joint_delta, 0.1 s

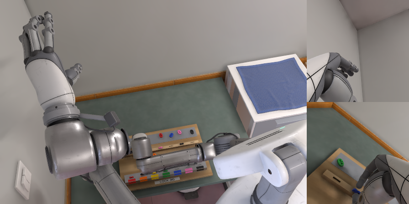R joints 36 12 -55 84 -1 -95 91, 643 -54 29, 0 0 -100, 85 -53 0, 4, tips 17 36 122, 18 66 123, 7 47 80, -11 43 71. L joints 83 10 15 137 17 -102 37, 504 148 852, 77 -62 -17, -35 -19 -92, 104, tips 9 10 133, 25 -112 135, 6 -113 135, -11 -113 131. Torso joints 810. Base. Camera -7 313 1235, 52 -39 -76, -66 -75 -8

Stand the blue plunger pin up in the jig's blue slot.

R500500500500500500500496t501504500i501495500m500499499r500500499 B500500500
